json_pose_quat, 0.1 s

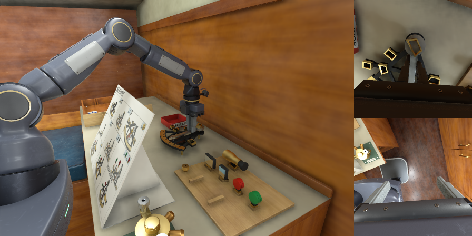R 300 -352 395, 0 0 -100, 0 -100 0, 110. L 568 449 62, -1 2 -100, 43 -90 -2, 15. Base. Camera 365 -324 406, 17 92 -34, 98 -19 -3
{"right": {"position": [0.300, -0.352, 0.395], "rotation": [0.000, 1.000, 0.000, -0.001], "gripper": 0.110}, "left": {"position": [0.568, 0.449, 0.062], "rotation": [0.009, -0.975, -0.222, 0.002], "gripper": 0.015}, "base": [0.000, 0.000, 0.000]}

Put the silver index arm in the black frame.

{"left": {"position": [0.568, 0.449, 0.056], "gripper": 0.000}}
